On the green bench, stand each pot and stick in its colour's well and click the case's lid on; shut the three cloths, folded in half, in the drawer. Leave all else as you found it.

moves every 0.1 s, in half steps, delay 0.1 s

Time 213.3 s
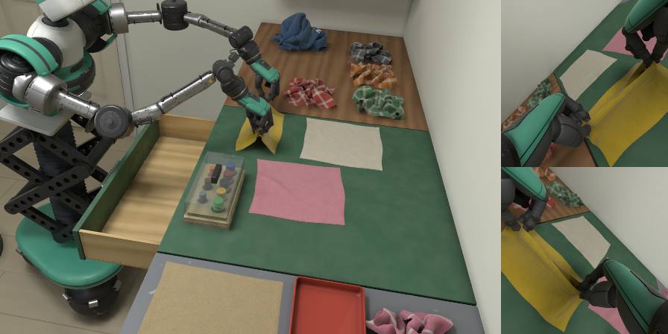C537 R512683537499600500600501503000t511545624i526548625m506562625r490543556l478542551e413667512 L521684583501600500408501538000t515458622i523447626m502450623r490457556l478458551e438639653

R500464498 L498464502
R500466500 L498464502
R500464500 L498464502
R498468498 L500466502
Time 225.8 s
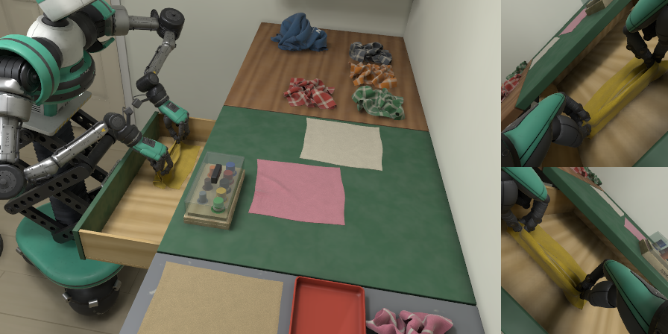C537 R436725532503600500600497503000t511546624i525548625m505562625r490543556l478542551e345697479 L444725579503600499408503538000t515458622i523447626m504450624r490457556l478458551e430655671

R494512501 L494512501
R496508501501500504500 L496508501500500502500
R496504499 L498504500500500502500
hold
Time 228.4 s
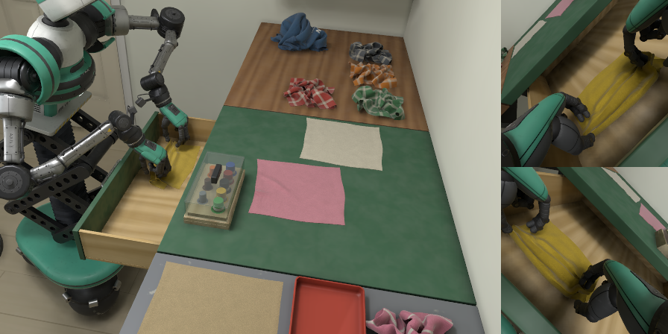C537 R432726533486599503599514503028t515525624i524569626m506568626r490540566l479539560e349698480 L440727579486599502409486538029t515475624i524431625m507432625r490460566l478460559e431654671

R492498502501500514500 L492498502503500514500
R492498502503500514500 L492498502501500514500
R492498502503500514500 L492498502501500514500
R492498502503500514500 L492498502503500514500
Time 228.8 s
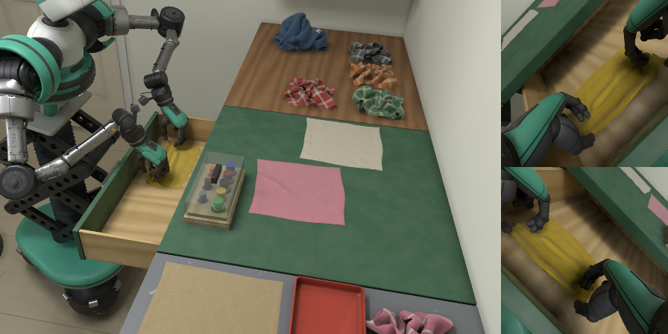C537 R430726533476597505597523503028t515525624i524569626m506568626r490540566l479539560e352698481 L438727580476597504410477538029t515475624i524431625m507432625r490460566l478460559e431653671

R492498502501500514500 L492498502503500514500
R492498500501500514500 L490498502503500514500
R490498502503500514500 L490498502503500514500
R492498502503500514500 L492498500501500514500
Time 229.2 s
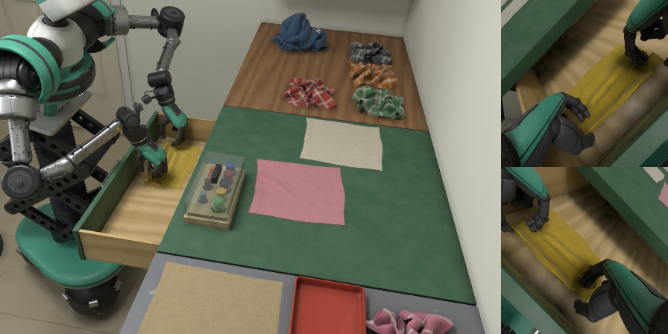C537 R428726534467594506594533504028t515525624i524569626m506568626r490540566l479539560e355699482 L436727580467594506413467537029t515475624i524431625m507432625r490460566l478460559e431653671

R494498501503500512500 L494498499501500512500
R494498501502500510500 L494498501502500510500
R496498501501500506500 L496498501501500506500e503492497
L498498500
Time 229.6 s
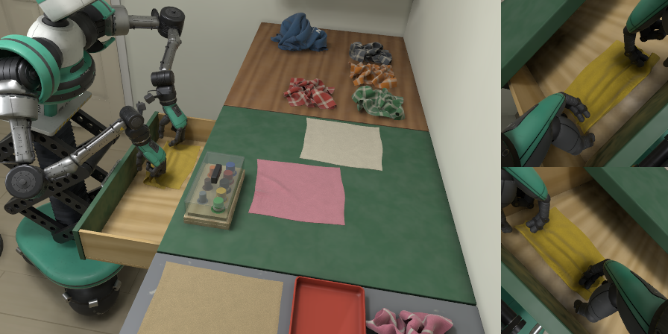C537 R426725534459591508591540505028t515525624i524569626m506568626r490540566l479539560e357699483 L435726580459591507416460536029t515475624i524431625m507432625r490460566l478460559e431653670

L498500500500500502500
hold
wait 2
R500498500 L500496500
R500492498 L502492500500500498500
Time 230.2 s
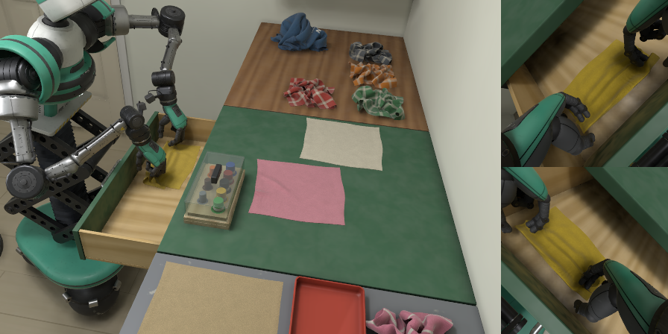C537 R426725534459591508591541505028t515525624i524569626m506568626r490540566l479539560e357700483 L434726580458591507417459536029t515475624i524431625m507432625r490460566l478460559e431652670

R502484498500500498500 L502484500499500496500
R502478500 L504478499499500496500
R504474499499500496500 L506474499499500496500
R506470499499500494500 L506470499499500496500
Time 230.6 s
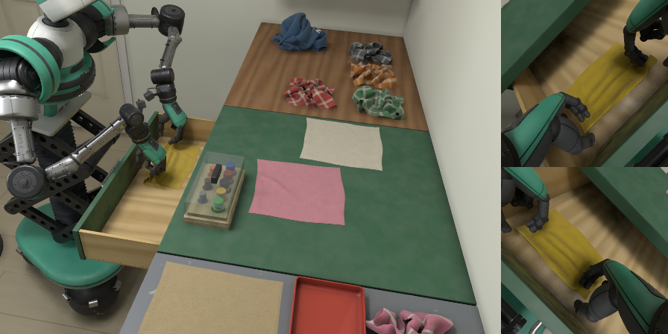C537 R426723534460591508592540504028t515525624i524569626m506568626r490540566l479539560e358699483 L435723580460591507416460536029t515475624i524431625m507432625r490460566l478460559e431651671

R508468498499500494500 L506468499499500494500
R508466498499500494500e518482488 L508464498499500494500
R510460498498500492500e521472477 L512458497500500492500
R514452497497500488500e522472479 L516452498499500488500
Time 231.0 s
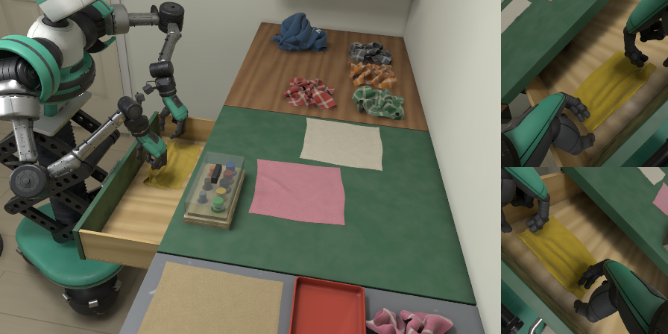C537 R428715533464593507593535504028t515525624i524569626m506568626r490540566l479539560e362696480 L437716580464593506414464537029t515475624i524431625m507432625r490460566l478460559e431647671

R516450498497500486500e525474482 L516450498497500486500
R518448498497500486500e524470480 L518450498497500486500
R520450498499500488500e525474484 L520452498497500486500
R523452495499500486500 L523452495499500486500
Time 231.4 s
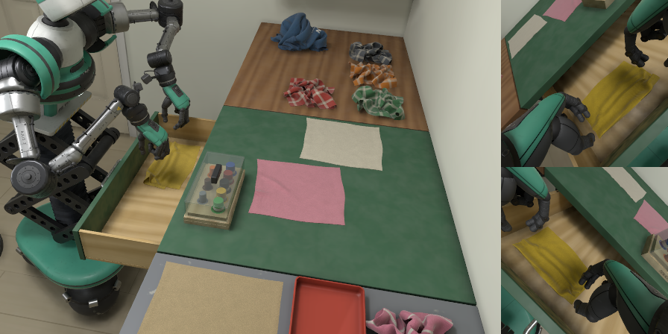C537 R432705533473596505596526503028t515525624i524569626m506568626r490540566l479539560e367690477 L441706579473596505411474537029t515475624i524431625m507432625r490460566l478460559e431642673

R528456496497500486500 L528454496499500486500
R534456498496500484500 L534456496497500486500
R541460499496500484500 L539460499496500484500
R543464500498500484500 L541464501496500484500
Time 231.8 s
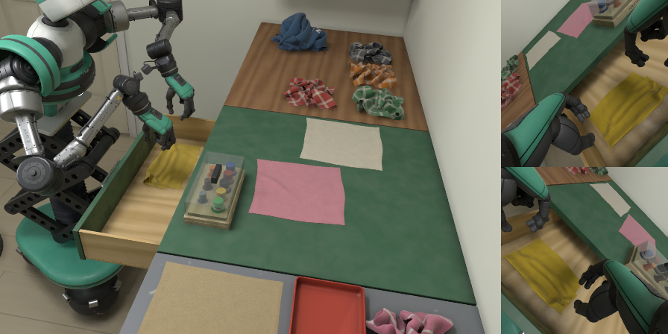C537 R438697532482598503598518503028t515525624i524569626m506568626r490540566l479539560e372688477 L447697578482598503409482537029t515475624i524431625m507432625r490460566l478460559e430640673

R545466500498500484500 L545466500496500484500e497482503
R545468500496500484500 L547468500498500484500
R543470498497500486500 L541472501499500486500
R537474500499500488500 L535474500497500488500
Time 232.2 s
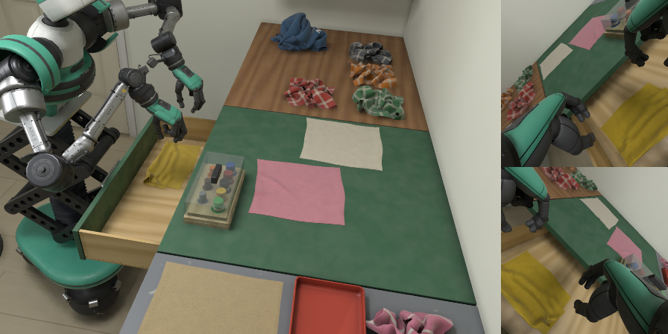C537 R449689532494600501600506503028t515525624i524569626m506568626r490540566l479539560e379686479 L458690578495600501408495538029t515475624i524431625m507432625r490460566l478460559e430636673

R525482501500500490500 L525480501498500492500
R515490501499500494500 L514488499499500494500
R506494499
L502498500
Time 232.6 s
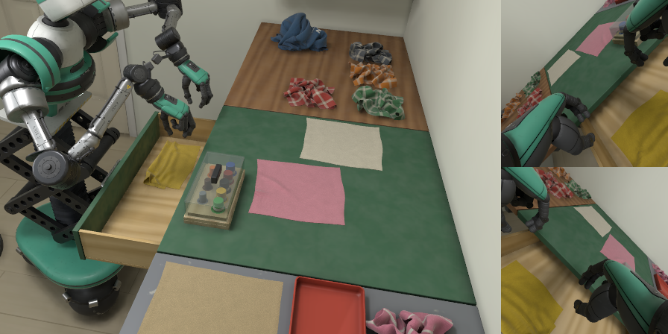C537 R454686532500600500600500503028t515525624i524569626m506568626r490540566l479539560e381685480 L462686578500600500408500538029t515475624i524431625m507432625r490460566l478460559e430636674

hold
hold
R498504498t500498500i500502500m500502500
R497512497
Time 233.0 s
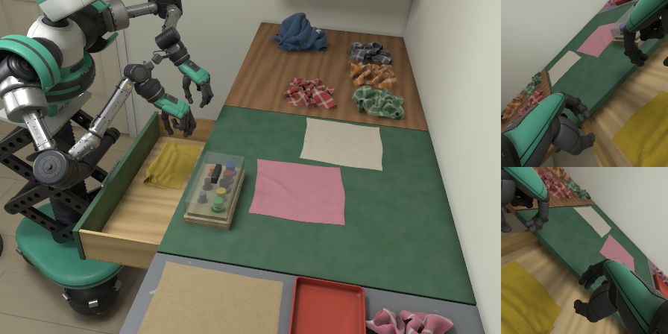C537 R454685532500600500600500503028t515525624i524569626m506568626r490540566l479539560e381685480 L463686578500600500407500538029t515475624i524431625m507432625r490460566l478460559e430636674

R494522493500502500500
R491532490
R489540486500504500500
R486546485
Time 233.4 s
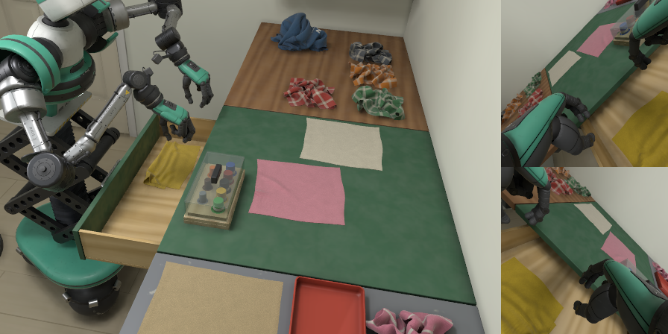C537 R453691530500600500600500502032t515523624i524571626m506570626r490540566l479539560e377687478 L463686578500600500407500538029t515475624i524431625m507432625r490460566l478460559e430636674

R486548483500504500500
R486548483500504500500
R488548482500504500500
R488550484500504502500
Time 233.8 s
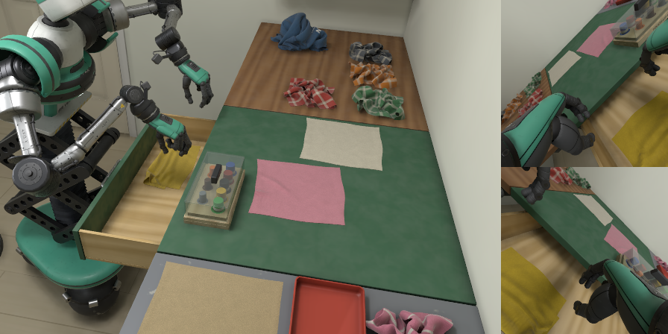C537 R450701526500600500600500499032t515523624i524571626m506570626r490540566l479539560e369689476 L463686578500600500407500538029t515475624i524431625m507432625r490460566l478460559e430636674

R489550486500504502500
R489548488500504500500
R491538490
R494530493
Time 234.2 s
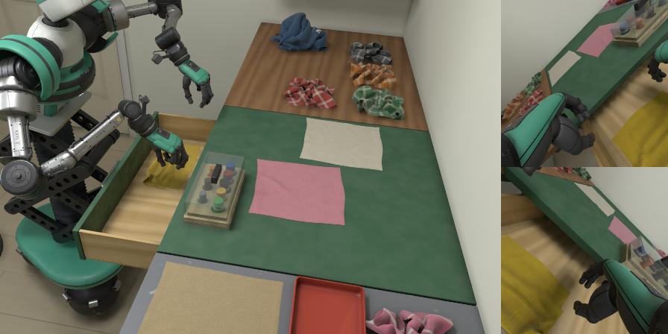C537 R448712523499600500600501496032t515523624i524571626m506570626r490540566l479539560e359690474 L463686578500600500407500538029t515475624i524431625m507432625r490460566l478460559e430636674

R497526495
R495526497
R496526499
R498526498500502500500
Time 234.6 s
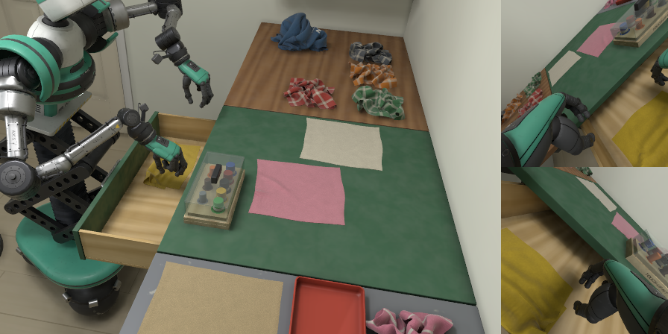C537 R447717522499600500600501496032t515523624i524571626m506570626r490540566l479539560e357690473 L463686578500600500407500538029t515475624i524431625m507432625r490460566l478460559e430636674

R498526498
R498524498
R498522498
R498520498
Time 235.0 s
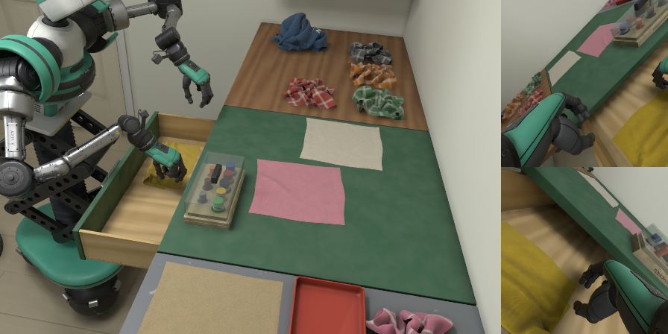C537 R447722522499600500600501495032t515523624i524571626m506570626r490540566l479539560e355691474 L463686578500600500407500538029t515475624i524431625m507432625r490460566l478460559e430636674

R498514498
R498508498
R500504500
hold
